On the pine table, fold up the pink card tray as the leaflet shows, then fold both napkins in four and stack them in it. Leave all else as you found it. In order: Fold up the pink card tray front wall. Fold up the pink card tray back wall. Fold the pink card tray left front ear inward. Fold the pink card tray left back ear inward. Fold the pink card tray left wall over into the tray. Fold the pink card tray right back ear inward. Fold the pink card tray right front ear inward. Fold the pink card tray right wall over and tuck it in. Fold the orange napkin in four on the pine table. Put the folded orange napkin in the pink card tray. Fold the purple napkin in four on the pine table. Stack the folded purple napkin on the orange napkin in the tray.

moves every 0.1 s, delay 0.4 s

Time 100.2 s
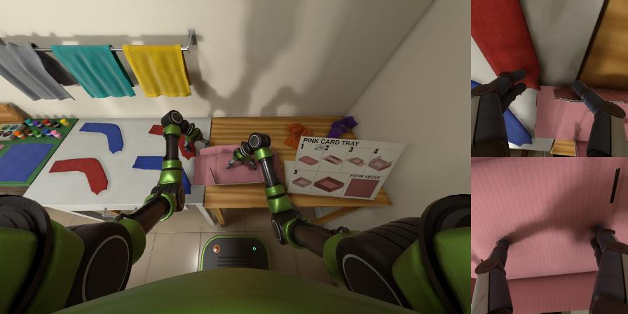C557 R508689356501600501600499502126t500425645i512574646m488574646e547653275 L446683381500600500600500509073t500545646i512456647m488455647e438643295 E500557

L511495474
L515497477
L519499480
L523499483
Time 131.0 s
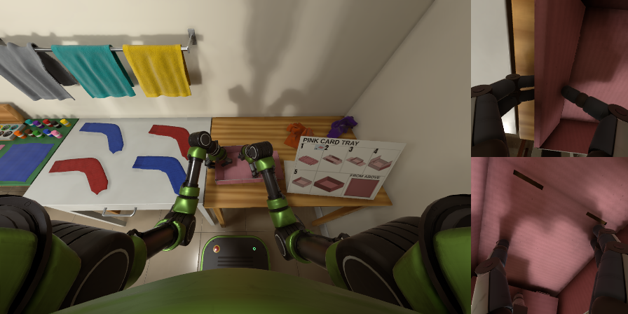C557 R516689358501600500558500418126t500425646i512574646m488574646e550656264 L476688356494600499600506506032t500525628i512476630m488476630e449653274 E500557

Lt500498500i500501500
Lt500497500i500502500
L500499500m500501500
Rm500496502 L501497500500500501500
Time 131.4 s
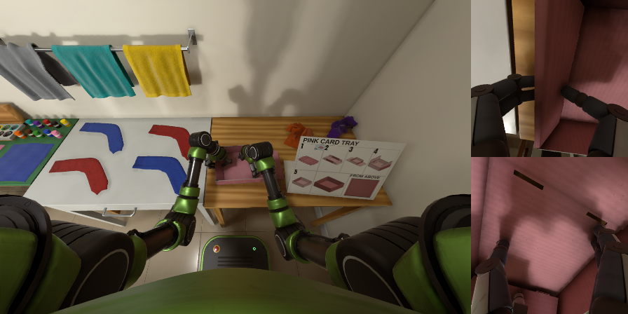C557 R516689358501600500558500418126t500425646i512574646m488574646e550656264 L476688356493600499600507506029t500524628i512478630m488478630e449653274 E500557

L502495500t500499500i500501500
L503493500500500502500t500500499i500500499
L504492500500500502500t500502500i500499500m500499500
Ri500497502 L504491501500500503500t500502499i500498499m500498499
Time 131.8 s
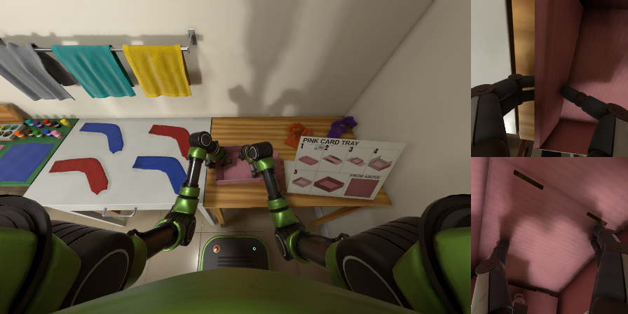C557 R516689358501600500558500418126t500425646i512574646m488574646e550656264 L476688356493600499600507506028t500523628i512479630m488479630e449653274 E500557

L504493501500500505500
Ri500496502 L503497500500500509500m500500499
L503500500500500513500
Rm500495501 L502502500499500515500t500502502i500501500m500501500
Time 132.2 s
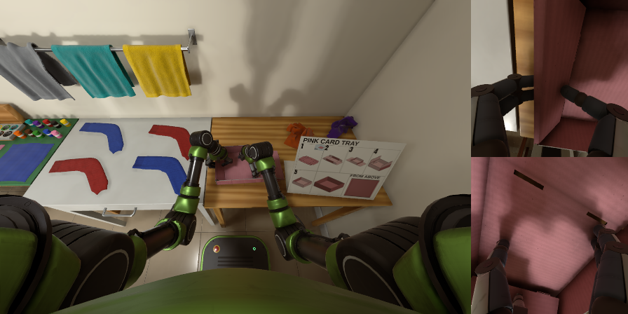C557 R516689358501600500558500418126t500425646i512574646m488574647e550656264 L477686356491600499599509506032t500525628i512477631m488477631e450653275 E500557

Rt500503501 L501503500499500516500t500496499i500504498m500504498
Ri500496501 L500505500499500517500t500491497i500508497m500509497
L498505500499500517500t500486493i500512495m500512495
L498505500499500516500t500489495
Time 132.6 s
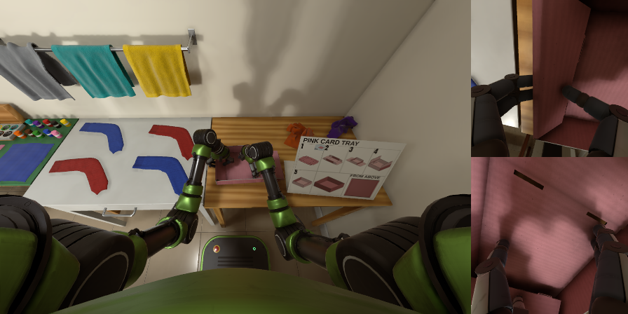C557 R516689358501600500558499418126t500425646i512574647m488574647e550656264 L478685356482598499598518506035t500526628i512474631m488474631e452652276 E500557

Rm500496502 L498505499499500514500t500492497i500512496m500512495
Rt500503502 L498505499499500512500t500495500i500512496m500512496
L498505499499500510500
L498505499499500509500t500496500i500511497m500512497
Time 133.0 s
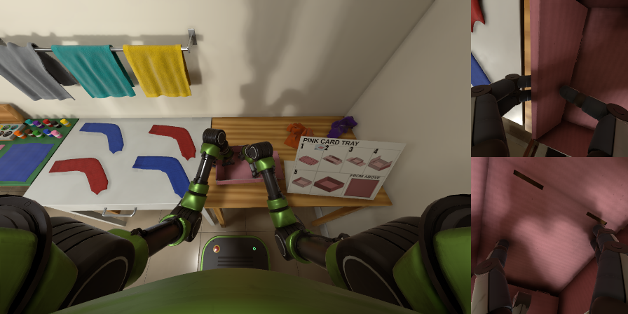C557 R516689358501600500558499418126t500425645i512574647m488574646e550656264 L477686356465594498593535506024t500518625i512477629m488477630e455651278 E500557

L497506499499500507500
Ri500497501
Li500512495m500512495
Rt500504502
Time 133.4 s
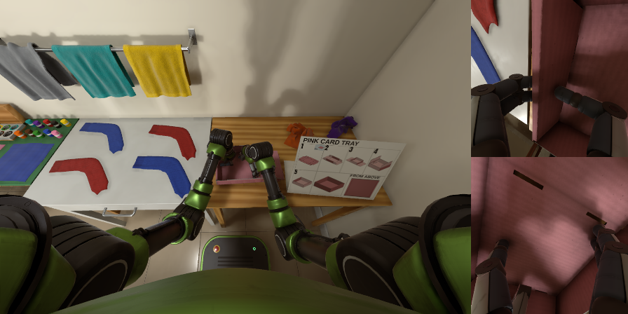C557 R516689358501600500558500418126t500425646i512574647m488574647e550656264 L476686356454588497588547506019t500516624i512480629m488480629e457651280 E500557

hold
Rt500505501m500497501
Ri500498501
hold
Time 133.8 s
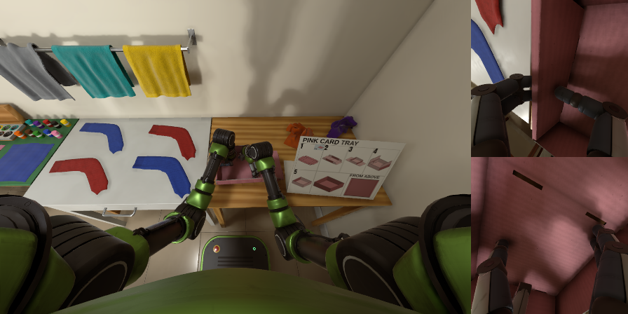C557 R516689358501600500558500418126t500424646i512573647m488573647e549656264 L475686357450587497586550505019t500516624i512480630m488480630e457650280 E500557

Lt500496501i500512494m500512494
Rm500497502
L498506499500500500500
L499506500500500496500i500513493m500513493
Rt500504502m500497501 L500505500500500491500t500497501i500511494m500511494
L501504500500500487500t500500503i500509496m500509496
L502503500500500485500t500501503i500505498m500505498
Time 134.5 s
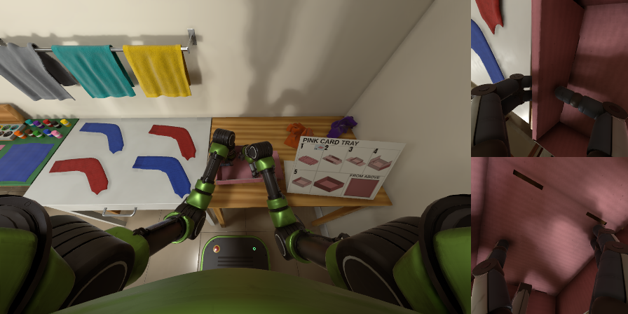C557 R516689358501600500558499418126t500425645i512574647m488574647e549656265 L475686357450587497587550505019t500516624i512480630m488480630e457650280 E500557

L503502500501500485500t500501500i500501500m500501500
Rt500504503 L504501500501500484500i500499501m500499501
L505500500501500484500t500502498i500498501m500498501
Rt500504502 L504500500501500485500t500500499i500501500m500501500
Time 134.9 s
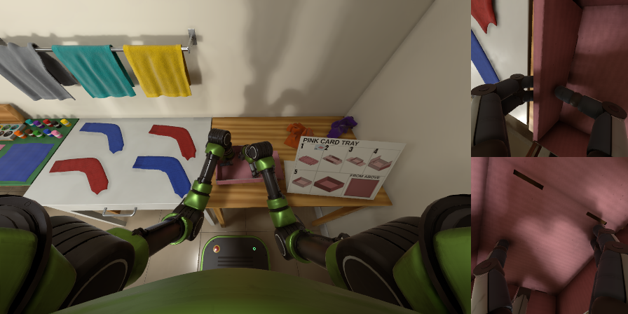C557 R516689358501600500558499418126t500425645i512574647m488574647e550656264 L476686357462592498592538506018t500516626i512481629m488481629e455651279 E500557

L503502500t500501499i500500499m500500499
Rm500497501 L502506500500500496500t500501500i500500499m500500499
L502508499499500501500t500502500
Rt500504501 L501509499499500504500t500504504i500502499m500503499
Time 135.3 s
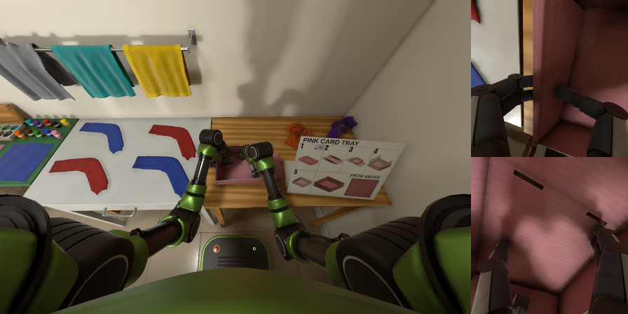C557 R516689358501600500558500418126t500425646i512574647m488574647e550656264 L477686357478597499597522506024t500518625i512477631m488477631e452652276 E500557

L499508499t500498502i500507498m500507498
L498507499500500504500t500491498i500512496m500512496
L497506499500501504500t500486493i500513495m500513495
L497506499500501505500
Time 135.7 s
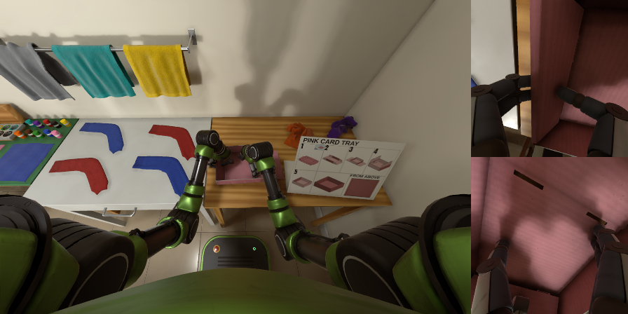C557 R516689358501600500558500418126t500425646i512574647m488574647e550656264 L478687356480598499598520506027t500520625i512475630m488475631e452652276 E500557

L497505499499500505500t500491495i500512496m500512496
Rt500503502m500496501 L496506499499500505500t500491496i500511497
L496506499499500505500m500511497
Ri500496501 L495507499
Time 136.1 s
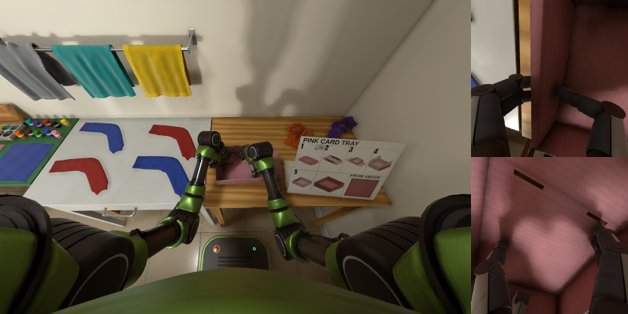C557 R516689358501600500558499418126t500425645i512574647m488574646e550656264 L477688356476597499597524506017t500514624i512480629m488480629e452652276 E500557

Ri500497501 L496507499499500503500
hold
Rt500505501 L496507499
Rm500498501
